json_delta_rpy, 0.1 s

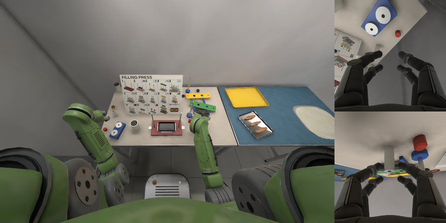R 516 -243 905, 64 -33 -69, 46 89 0, 35, tips 18 -26 146, 18 25 147, -18 25 147, -18 -25 147. L 441 400 1005, 43 25 -87, -50 86 0, 35, tips 18 25 147, 18 -26 147, -18 -25 147, -18 25 147. Base. Camera 103 0 1585, 56 0 -83, -1 -100 0

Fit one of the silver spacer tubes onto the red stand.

{"right": {"grip": 0.26, "thumb": {"thumb_x": 0.0, "thumb_y": 2.5, "thumb_z": 0.0}, "index": {"index_x": 0.0, "index_y": -3.1, "index_z": 0.0}, "middle": {"middle_x": 0.0, "middle_y": -3.1, "middle_z": 0.0}, "ring": {"ring_x": 0.0, "ring_y": 3.1, "ring_z": 0.0}}}
